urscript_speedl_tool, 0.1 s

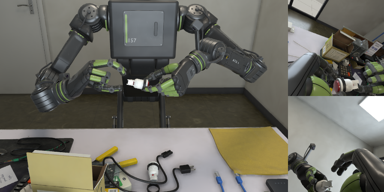R -67 250 649, 98 22 3, 22 -96 -19, 40, tips 15 20 124, 24 74 125, 6 75 125, -10 40 66, -21 39 60. L 14 262 651, -94 33 9, 1 -23 97, 15, tips 15 -26 124, 15 -68 125, 6 -45 62, -10 -43 55, -22 -42 51. Camera 499, 0 42 91, 100 -1 0

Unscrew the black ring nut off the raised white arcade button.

speedl(in_tool([0.008, -0.006, 0.004, 0.07, -0.03, 0.34]), a=5) # right
rq_move(149) # right
set_thumb([0.000, 0.000, 0.000]) # right
set_index([0.000, 0.000, 0.000]) # right
set_middle([0.000, 0.000, 0.000]) # right
set_ring([0.000, 0.000, 0.000]) # right
set_little([0.000, 0.000, 0.000]) # right
speedl(in_tool([0.013, -0.004, 0.001, 0.16, 0.13, 0.28]), a=5) # left
rq_move(254) # left
set_thumb([0.000, 0.000, 0.000]) # left
set_index([0.000, 0.000, 0.000]) # left
set_middle([0.000, 0.000, 0.000]) # left
set_ring([0.000, 0.000, 0.000]) # left
set_little([0.000, 0.000, 0.000]) # left
